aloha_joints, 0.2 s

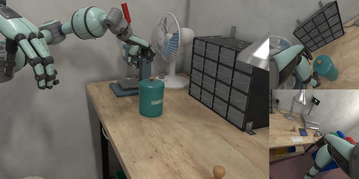R joints 140 11 -91 109 -78 88 -83, 379 67 345, 0 0 -100, 100 0 0, 96, tips 15 -12 123, 21 106 124, 4 106 125, -13 107 122. L joints 71 109 -55 114 68 -83 61, 365 634 219, 2 4 -100, -58 -81 -5, 28, tips 16 -17 107, 16 -77 108, 6 -44 74, -10 -40 66. Torso joints 403. Camera 767 -264 496, -40 84 -36, 90 43 0
[1.244, 1.901, -0.968, 1.983, 1.178, -1.441, 1.057, 0.29, 0.016, -0.017, 0.107, 0.016, -0.077, 0.108, 0.006, -0.044, 0.074, -0.010, -0.040, 0.066, 2.446, 0.191, -1.584, 1.900, -1.360, 1.531, -1.440, 1.00, 0.015, -0.012, 0.123, 0.021, 0.106, 0.124, 0.004, 0.106, 0.125, -0.013, 0.107, 0.122, 0.403]

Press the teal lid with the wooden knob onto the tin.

[1.261, 1.923, -0.934, 2.035, 1.208, -1.494, 1.070, 0.29, 0.016, -0.016, 0.106, 0.016, -0.077, 0.108, 0.006, -0.044, 0.074, -0.010, -0.040, 0.066, 2.445, 0.190, -1.585, 1.898, -1.361, 1.530, -1.441, 1.00, 0.015, -0.012, 0.123, 0.021, 0.106, 0.124, 0.004, 0.106, 0.125, -0.013, 0.107, 0.122, 0.403]
